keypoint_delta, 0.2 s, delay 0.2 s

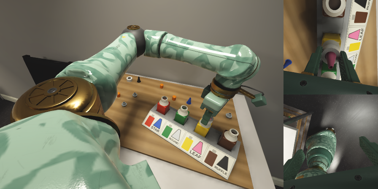R 403 230 -238, -1 100 1, 24 1 -97, 110. L 229 371 293, 0 100 1, -73 1 -68, 34. Base. Head 63 42. Camera 497, 0 67 74, 100 0 0

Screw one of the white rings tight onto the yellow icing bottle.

R500500500 L500501500493498541505500459
